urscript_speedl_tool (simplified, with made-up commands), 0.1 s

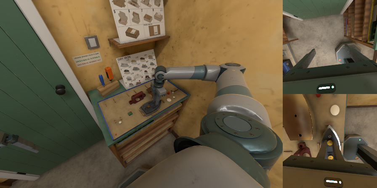R 114 562 484, 0 100 0, 39 0 -92, 24. L -533 479 89, 0 100 0, 83 0 56, 128. Base. Head -34 44. Camera 622, 0 70 71, 100 0 0

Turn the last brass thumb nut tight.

right: speedl(in_tool([0.001, -0.007, 0.000, 0.04, 0.00, 2.14]), a=5)
right: rq_move(210)
left: speedl(in_tool([0.000, 0.000, 0.000, 0.00, 0.00, 0.00]), a=5)
left: rq_move(0)
set_base([0.000, 0.000, 0.00])
set_head([0.00, 0.00])
